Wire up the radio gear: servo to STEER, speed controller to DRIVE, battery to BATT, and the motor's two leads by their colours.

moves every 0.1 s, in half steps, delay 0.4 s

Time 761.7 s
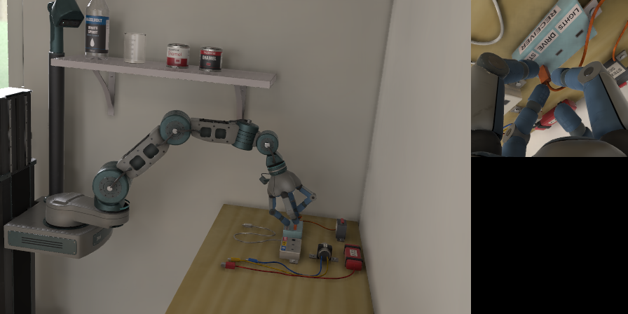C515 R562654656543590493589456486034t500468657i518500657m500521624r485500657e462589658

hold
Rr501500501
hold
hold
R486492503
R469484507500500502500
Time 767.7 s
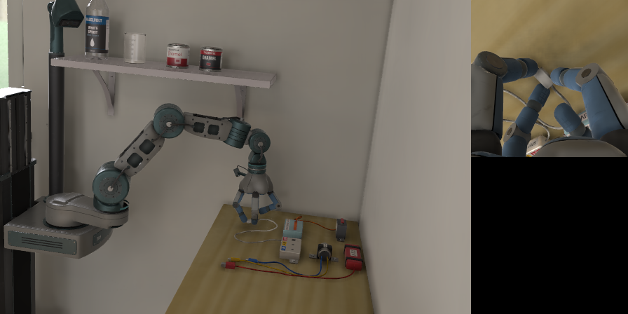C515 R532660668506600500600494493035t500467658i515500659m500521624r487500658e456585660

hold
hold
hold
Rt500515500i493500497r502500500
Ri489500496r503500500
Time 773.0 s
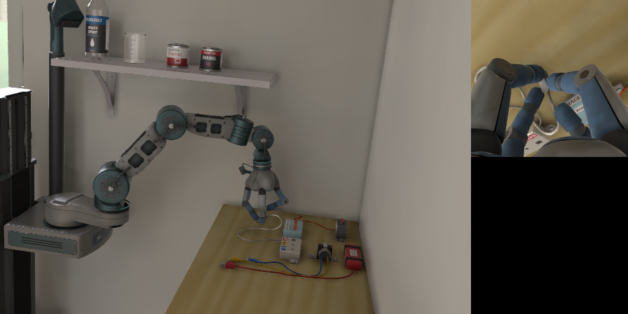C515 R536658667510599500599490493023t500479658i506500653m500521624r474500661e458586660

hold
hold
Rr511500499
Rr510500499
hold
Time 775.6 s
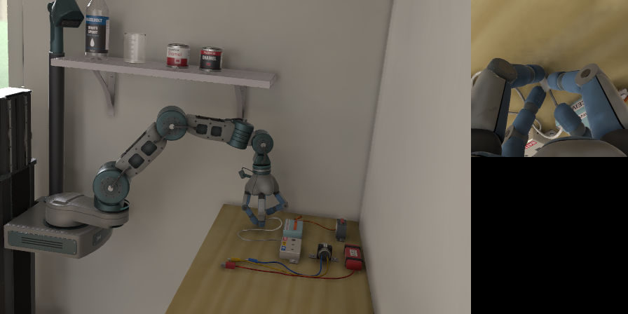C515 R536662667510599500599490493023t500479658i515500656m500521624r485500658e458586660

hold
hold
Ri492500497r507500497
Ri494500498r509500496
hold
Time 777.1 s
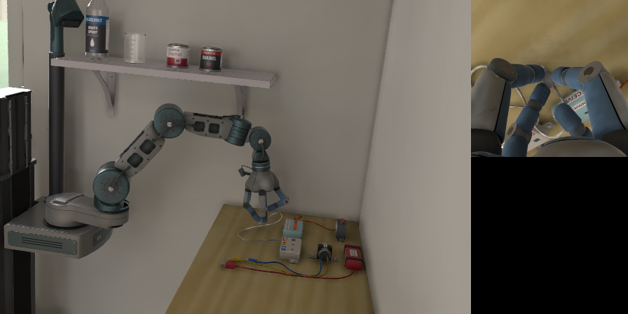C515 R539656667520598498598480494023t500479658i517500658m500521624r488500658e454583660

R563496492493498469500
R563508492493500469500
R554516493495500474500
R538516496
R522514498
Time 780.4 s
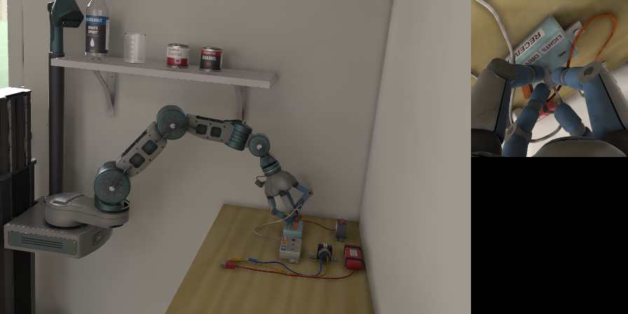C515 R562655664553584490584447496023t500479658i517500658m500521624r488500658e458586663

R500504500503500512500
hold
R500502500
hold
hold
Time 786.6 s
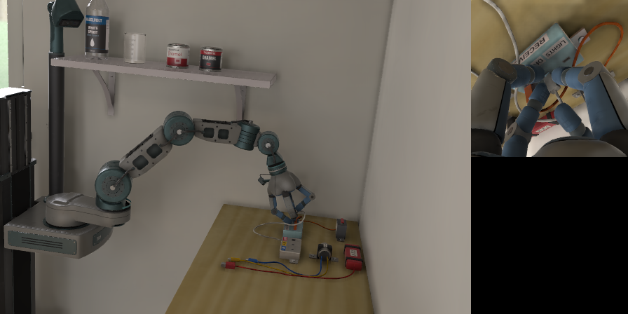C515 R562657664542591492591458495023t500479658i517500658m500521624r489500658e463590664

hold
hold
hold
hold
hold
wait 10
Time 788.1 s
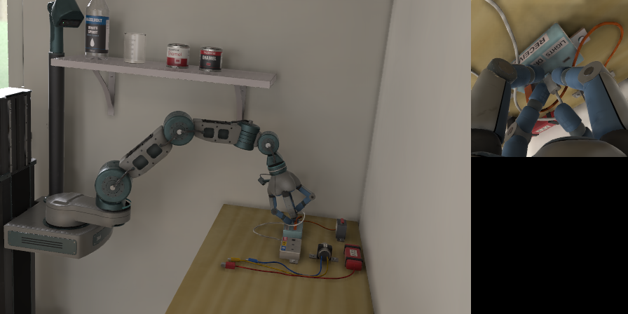C515 R562657664542591492591458495023t500479658i517500658m500521624r489500658e463590664

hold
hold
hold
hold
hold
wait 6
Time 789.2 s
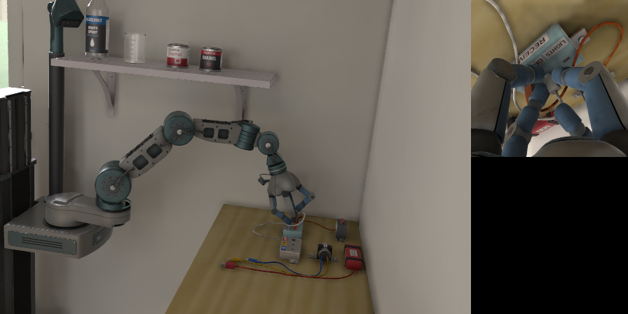C515 R562657664542591492591458495023t500479658i517500658m500521624r489500658e463590664

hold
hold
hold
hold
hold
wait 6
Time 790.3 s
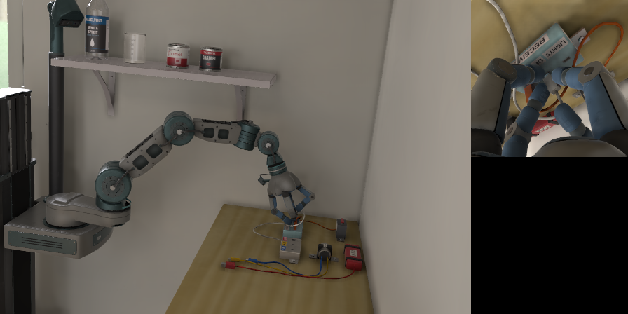C515 R562657664542591492591458495023t500479658i517500658m500521624r488500658e464590664

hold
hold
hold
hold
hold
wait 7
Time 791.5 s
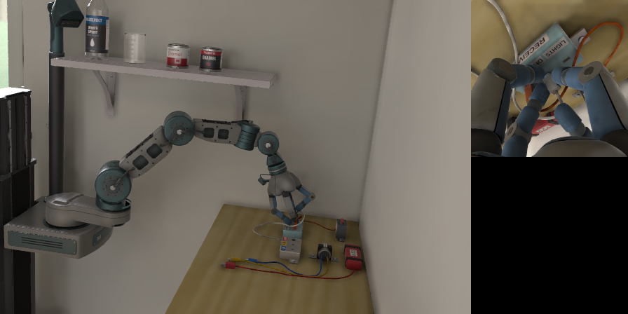C515 R562657664542591492591458495023t500479658i517500658m500521624r488500658e464591664

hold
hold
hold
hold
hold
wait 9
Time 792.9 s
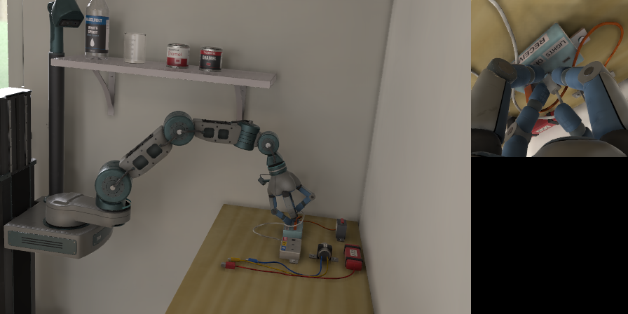C515 R562657664542591492591458495023t500479658i517500658m500521624r488500658e464591664

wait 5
R494492501
R486484501
R468478505501500506500
R452480505501500514500
R440486508504500520500
R439494508504500522500
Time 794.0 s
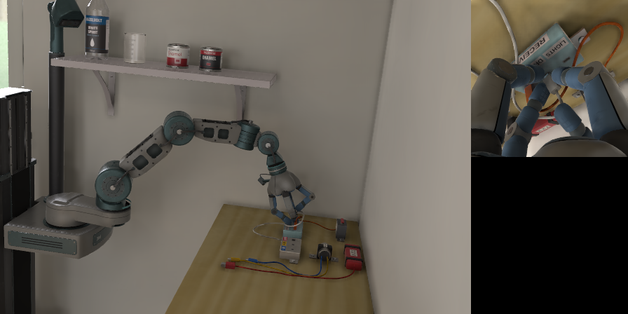C515 R561656664541591492591458495023t500479658i517500658m500521624r488500658e462589664

R439500508504500524500
R439504508504500524500e491496489
R438508506505500526500
R440510506506502523500
R441514510506502523500
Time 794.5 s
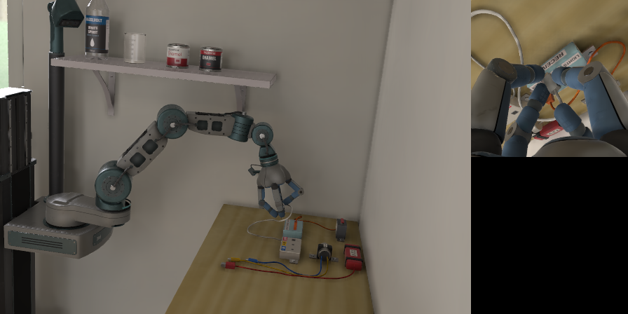C515 R547652666529596494596471494023t500479658i517500658m500521624r488500658e457585663

R440518508504500524500
R444526506504500520500
R450532507503500514500
R466530503
R484524502
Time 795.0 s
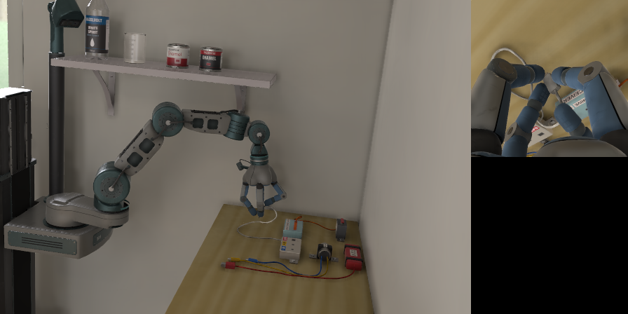C515 R531655668508600498599492492023t500479658i517500658m500521624r488500658e454583660

R496512500
R500504500
R500500500
hold
hold
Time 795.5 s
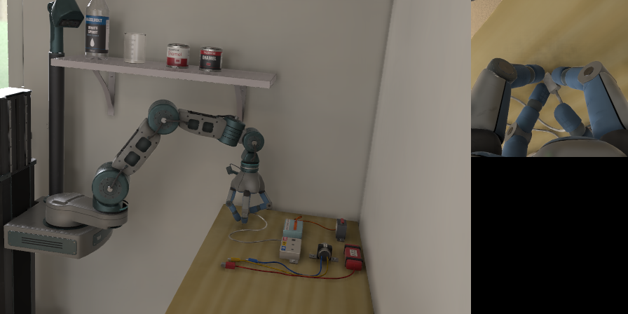C515 R521662669500600500600500493023t500479658i517500658m500521624r488500658e452582659

hold
hold
hold
hold
hold
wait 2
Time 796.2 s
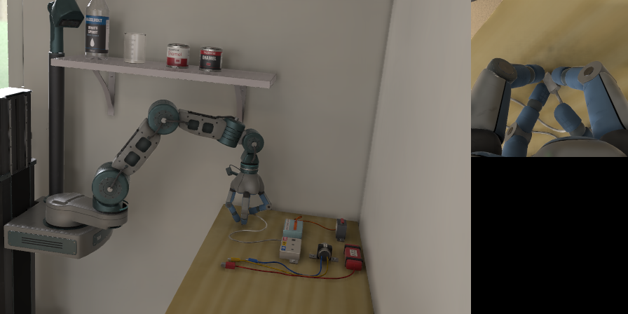C515 R521662669500600500600500493023t500479658i517500658m500521624r488500658e452582659

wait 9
Rt500489500
hold
hold
hold
hold
hold
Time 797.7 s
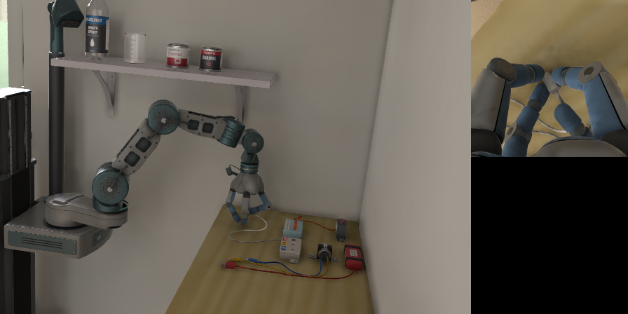C515 R521662669500600500600500493029t500473658i517500658m500521624r488500658e452582659

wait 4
R500504500
R502506500
R506508499
R508506499
R508508499
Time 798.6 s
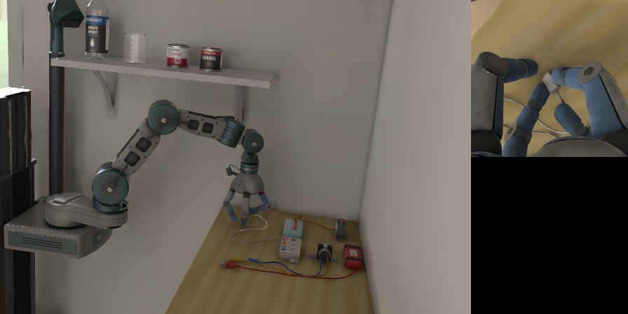C515 R521662669500600500600500493034t500468658i517500658m500521624r488500658e452582659

R508508499
R508506499
hold
hold
hold
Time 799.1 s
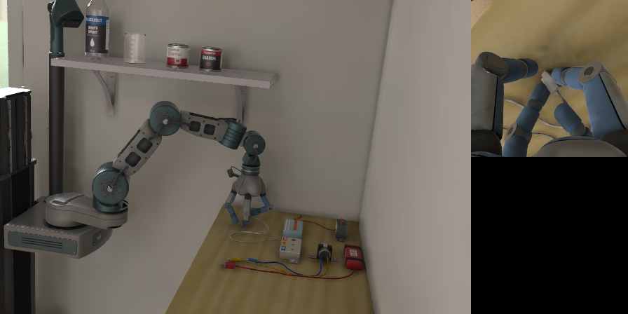C515 R523664669500600500600500493034t500468658i517500658m500521624r488500658e454583659

hold
Ri504500500r492500500
Ri506500500
Ri507500500r492500500
Ri502500500r495500500
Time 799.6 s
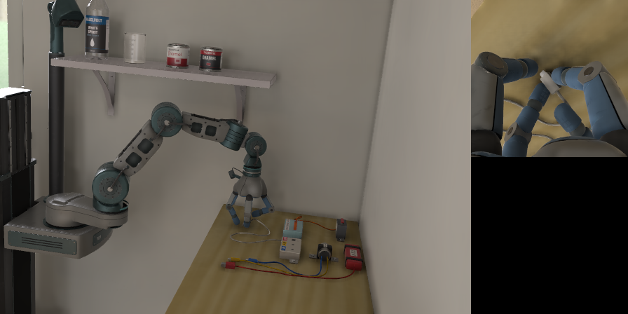C515 R524665669500600500600500493034t500468658i517500658m500521624r488500658e454583659

Ri499500500r498500500
Ri497500499
Rr501500500
hold
hold
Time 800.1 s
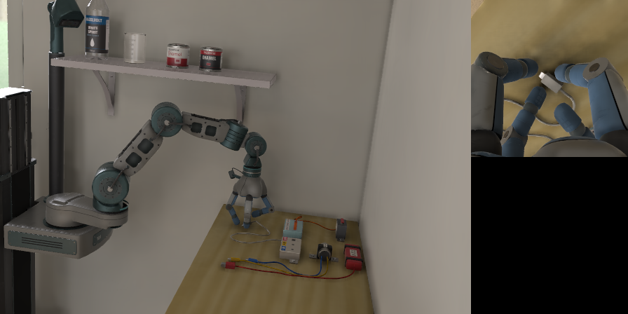C515 R524665669500600500600500493034t500468658i522500658m500521624r479500658e454583659

R502484498
R506468495500500498500
R511460493
R513466491500500498500
R510480495
R504492498
hold
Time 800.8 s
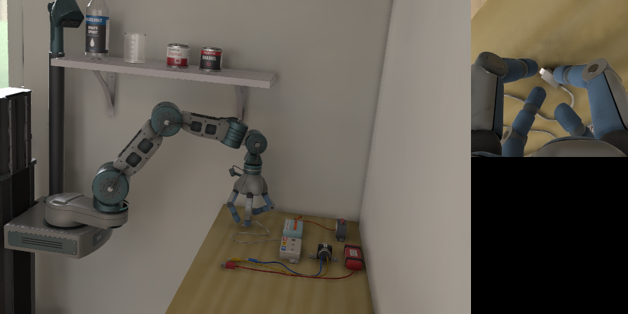C515 R525661668501600500600499492034t500468658i520500657m500521624r480500658e454583659

hold
R500502502500496504500
R502504504501492508500
R505508508503488514500
R505510508504484520500
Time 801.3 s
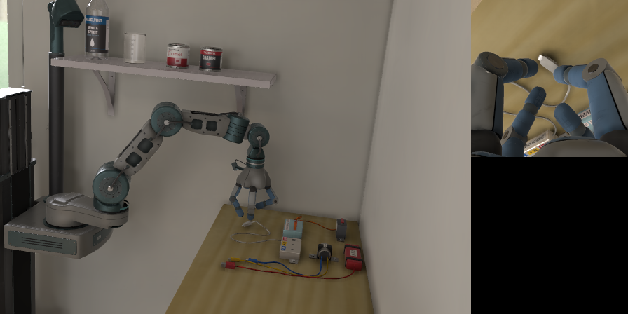C515 R526657667501600500600498493034t500468658i520500657m500521624r480500658e454583659

R507510505502484518500
R504508504501488512500
R506504501501492510500
R510504501501494510500e526522558
R502506504501492510500e518524575
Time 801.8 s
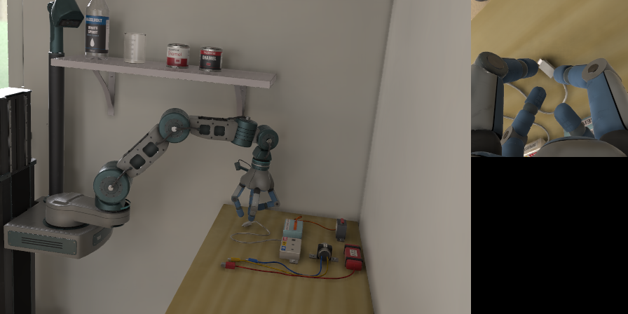C515 R527659669489599501599511504034t500468658i520500657m500521624r480500658e463590660

R495506509503488514500
R501506506504484520500e541550510
R509512505502482520500
R504516498502484518500
R500512502501490512500
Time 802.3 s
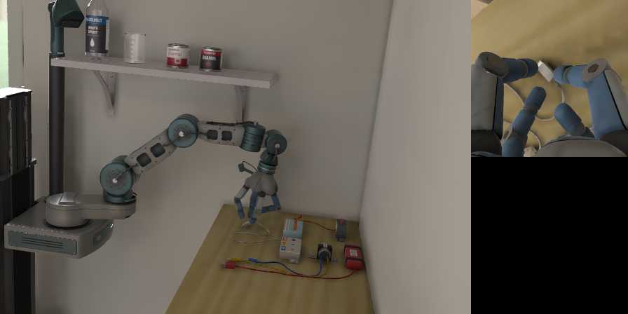C515 R527660669479598501597521513034t500468658i520500657m500521624r480500658e469596674

R500510504
R500508500
R500510498
R500510498
R500504498
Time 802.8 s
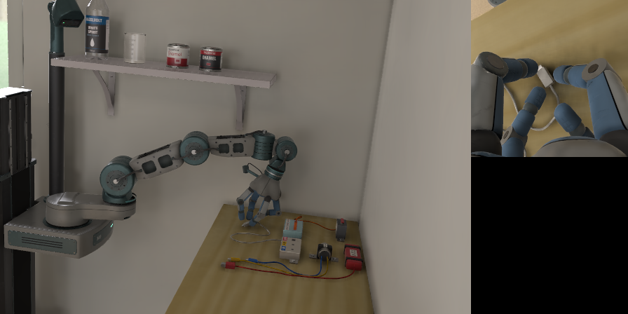C515 R527663670466594500591533524034t500468658i520500657m500521624r480500658e477608671

Rr499500500
hold
Ri493500500
Rr508500500
Ri495500500r507500500
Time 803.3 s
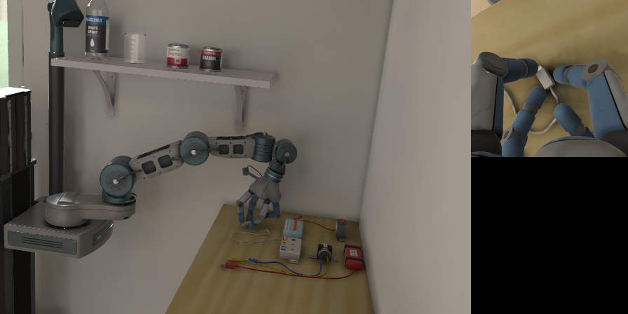C515 R527665670466594500592533524034t500468658i520500657m500521624r480500658e477607671

Rr508500500
Ri498500500r510500498
Ri496500499r511500497
Ri493500498r510500496
Ri490500496r506500495
Ri487500494r500500498
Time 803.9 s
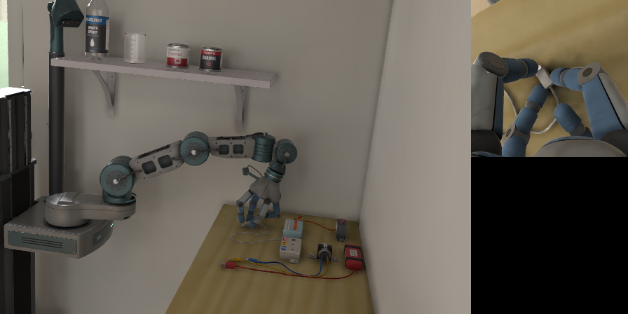C515 R527665670466594500592533524034t500468658i516500658m500521624r486500659e477607671

Ri485500492r496500499
Ri485500492r497500499
Rr500500498
hold
hold
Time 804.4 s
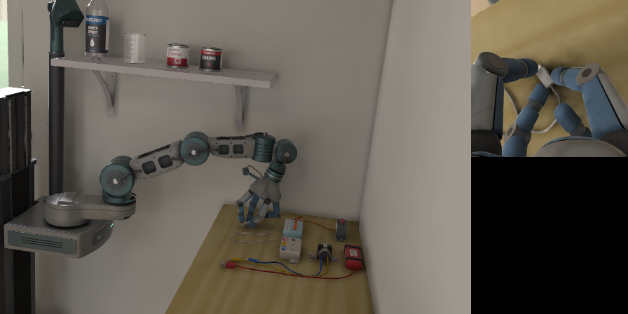C515 R527665670466594500592533524034t500468658i514500658m500521624r485500658e477607671

Ri501500500r510500498
Rr508500500
Rr508500500
Ri497500499r509500499
Ri493500497r513500496
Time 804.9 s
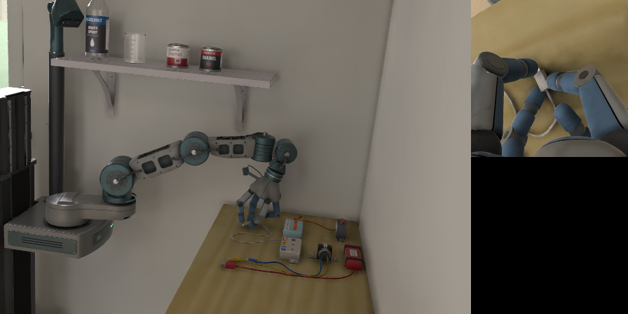C515 R527665670466594500592533524034t500468658i508500655m500521624r480500658e477607671

Ri489500496r514500493
Ri486500493r512500494
Ri484500492r508500495
R500502502i482500490r505500496
R500502502r504500496
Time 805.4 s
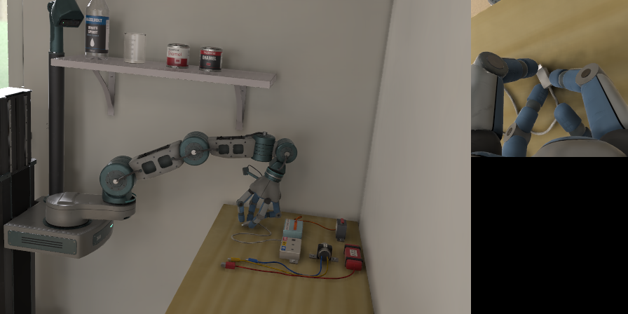C515 R527664670467594500592533523034t500468658i513500658m500521624r485500660e477607671

Ri483500490
R500502498i484500490r510500494
Rr515500492
Ri503500500r502500498
Ri505500500r503500497
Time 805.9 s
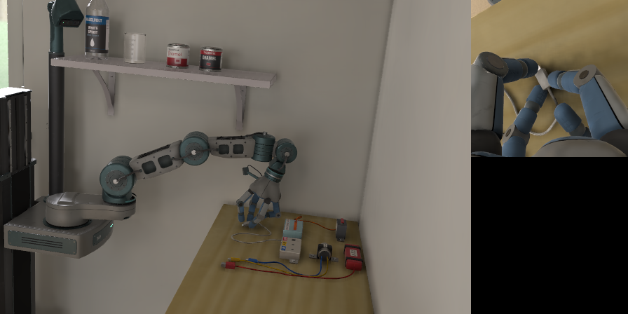C515 R527665670466594500592533524034t500468658i509500656m500521624r481500659e477607671

Ri506500500r504500496
Ri503500499r504500497
Ri499500499
Ri494500499r502500501
hold
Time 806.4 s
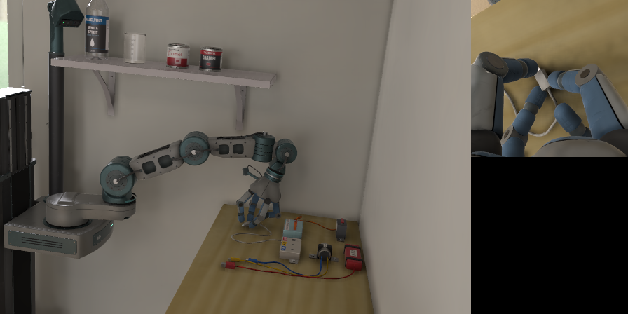C515 R527665670466594500592533524034t500468658i513500656m500521624r482500657e477607671

hold
hold
hold
Ri498500502r508500500
R500500502i495500500
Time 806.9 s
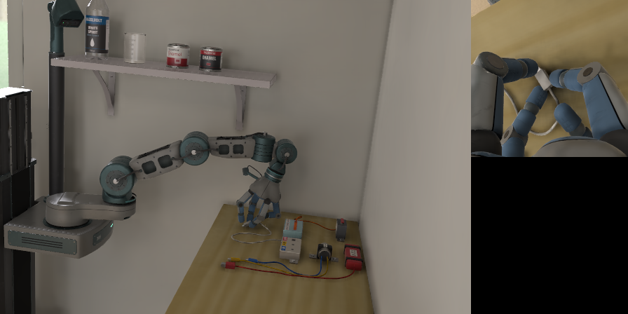C515 R527665670466594500592533524034t500468658i513500656m500521624r483500657e477607671

Ri493500500r508500500
Ri491500498r510500498
Ri489500496r514500495
Ri490500494r516500492
Ri494500496r514500493
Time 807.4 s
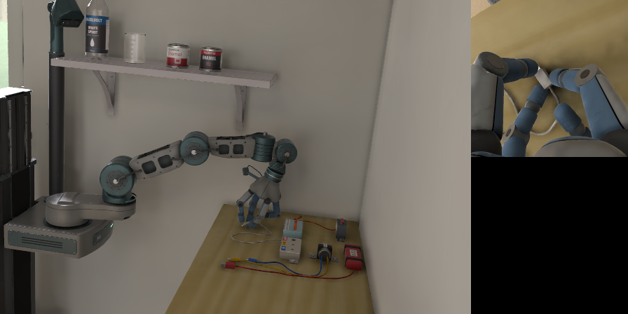C515 R527665670467594500592533523034t500468658i514500659m500521624r484500660e477607671

Ri497500497r511500494
Rr509500495
Ri495500496r507500495
Ri492500495r504500496
R500500498i488500494
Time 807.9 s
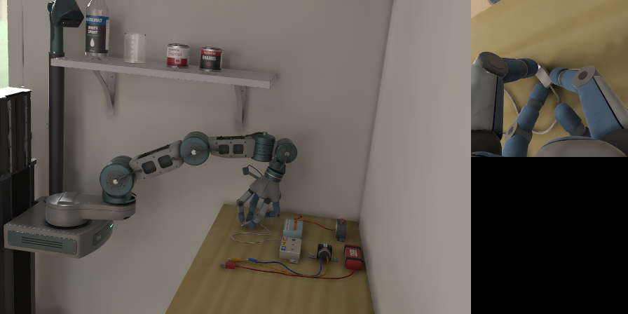C515 R527665670467594500592533523034t500468658i515500660m500521624r487500660e477607671

hold
hold
hold
Ri496500499r505500499
Ri494500499r509500498
